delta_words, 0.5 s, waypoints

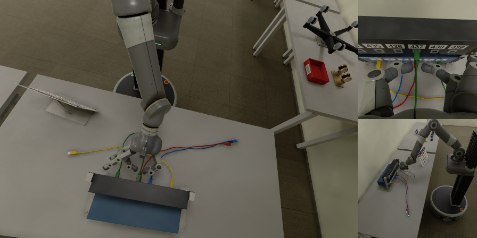R -34 677 67, -15 69 -71, -98 0 21, 17, tips 0 -22 158, 30 120 161, 0 19 159, -30 121 160. Base. Camera 820, 16 90 41, 98 -18 0

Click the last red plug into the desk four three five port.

R right 17 up 23 away 15 ccw 4 open 5t500498500i500504496m500503501r500504497 B500500500
